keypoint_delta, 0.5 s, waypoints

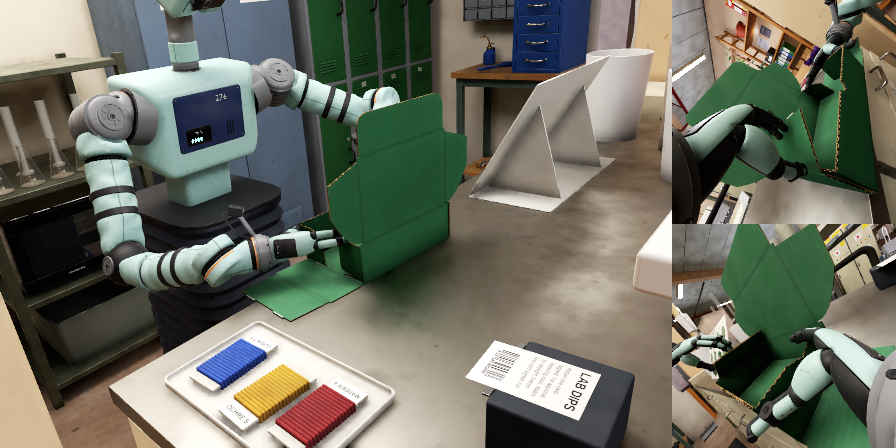R -56 389 886, 57 12 81, 82 -11 -56, 81, tips 13 -25 94, 18 102 96, 9 108 94. L 87 346 1023, 20 87 -44, 17 41 89, 50, tips 12 -9 105, 18 -73 105, 4 -70 105. Base. Camera 456, -4 39 92, 100 9 0

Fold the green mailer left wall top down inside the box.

R501504499499496501499500501t500501501i499500500m494496501 L485521482562480515519505507t500503500i501497500m500497500 B500500500
